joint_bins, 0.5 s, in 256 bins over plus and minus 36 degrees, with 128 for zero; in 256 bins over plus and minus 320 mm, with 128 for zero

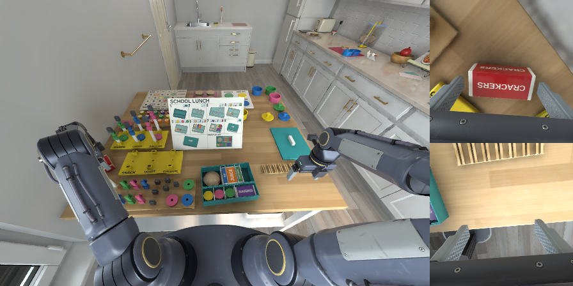R joints 7 0 -15 116 -22 58 -11, 321 -366 162, 0 0 -100, 0 -100 0, 97. L joints 25 51 -30 52 9 67 88, 504 584 45, 0 0 -100, 74 68 0, 110. Torso joints 541. Base. Head -2 49. Camera 51 -1 692, 66 -2 -75, -3 -100 0

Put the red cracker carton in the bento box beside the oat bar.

128 128 128 128 128 128 128 226 128 128 128 127 128 129 128 241 128 128 128 128 128 128
